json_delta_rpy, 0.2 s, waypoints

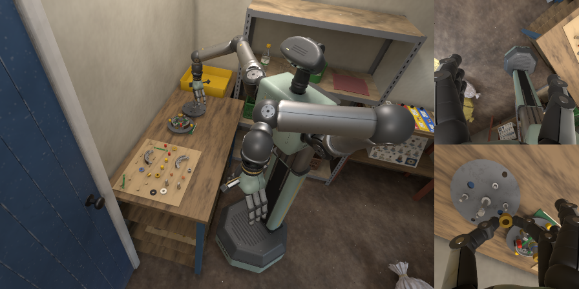R 123 -737 151, 1 6 -100, 4 100 6, 16, tips 0 -19 144, 23 78 145, 0 15 146, -23 79 144. L 492 264 497, 0 0 -100, 0 -100 0, 126, tips 0 76 145, 23 -74 147, 0 -74 147, -23 -74 147. Base. Camera 821 558 1135, -41 -59 -70, -86 51 8

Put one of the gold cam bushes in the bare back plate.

{"right": {"position": {"x": -41.1, "y": -68.6, "z": -31.5}, "rotation": {"roll": -0.4, "pitch": 0.3, "yaw": 0.3}, "grip": 0.01, "thumb": {"thumb_x": 0.0, "thumb_y": 8.5, "thumb_z": -3.2}, "index": {"index_x": 0.0, "index_y": 0.5, "index_z": -0.2}, "middle": {"middle_x": 0.0, "middle_y": -12.9, "middle_z": -5.3}, "ring": {"ring_x": 0.0, "ring_y": -0.1, "ring_z": 0.0}}, "left": {"position": {"x": 0.0, "y": 0.2, "z": -0.2}}, "base": {"forward": 0.0, "left": -0.1, "turn_left": 0.0}}
